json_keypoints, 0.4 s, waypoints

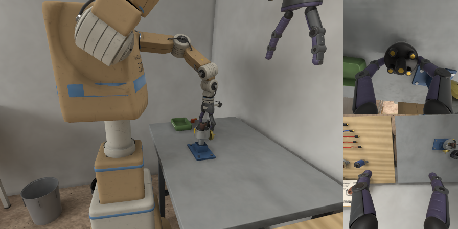R 441 -322 460, 0 0 -100, 0 100 0, 126, tips 0 -74 146, 0 74 147. L 444 176 58, 0 0 -100, 25 -97 0, 66, tips 0 43 146, 0 -40 146. Base. Camera 87 -731 483, 17 92 -34, 98 -18 1
{"right": {"points": [440.9, -321.9, 580.4, 440.7, -394.7, 460.3, 440.8, -248.6, 460.5], "thumb": [0.0, -74.4, 146.1], "index": [0.0, 73.6, 146.7]}, "left": {"points": [444.4, 175.6, 177.8, 454.7, 133.8, 57.8, 433.2, 217.5, 57.9], "thumb": [0.0, 43.0, 145.7], "index": [0.0, -39.9, 146.2]}, "base": [0.0, 0.0, 0.000]}

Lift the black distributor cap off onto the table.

{"right": {"points": [440.9, -321.9, 580.3, 440.8, -394.8, 460.2, 440.8, -248.7, 460.4]}, "left": {"points": [442.9, 175.2, 158.2, 452.2, 140.2, 38.3, 434.4, 209.8, 38.2], "thumb": [0.0, 9.0, 137.0], "index": [0.0, 9.1, 128.2]}, "base": [0.1, 0.0, 0.000]}
